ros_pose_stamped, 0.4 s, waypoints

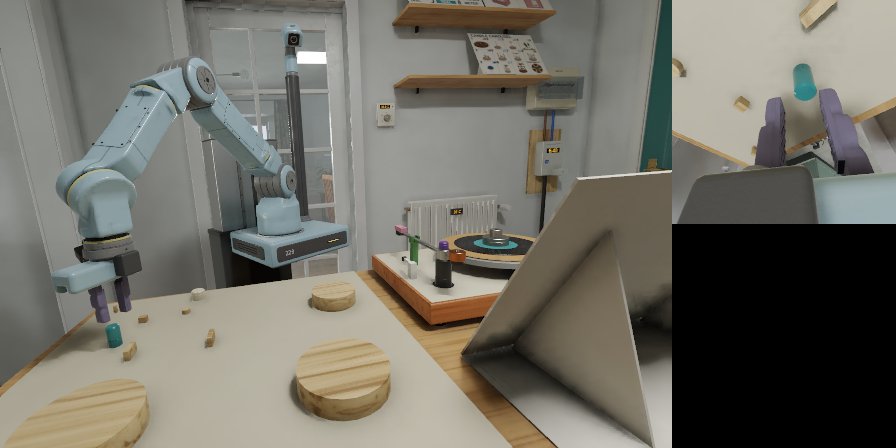R 355 -499 73, 0 0 -100, 52 -85 0, 27. Base. Camera 968 -548 287, -73 65 -19, 67 74 -5
pose: {position: {x: 0.3548, y: -0.4993, z: 0.0727}, orientation: {x: -0.963, y: -0.271, z: -0.002, w: 0.001}}
gripper: {position: 0.0266}
base: {forward: 0.0000, left: 0.0000, turn_left: 0.000}

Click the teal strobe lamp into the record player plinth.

pose: {position: {x: 0.3541, y: -0.5076, z: 0.0314}, orientation: {x: -0.963, y: -0.271, z: -0.002, w: -0.001}}
base: {forward: 0.0000, left: -0.0001, turn_left: 0.000}
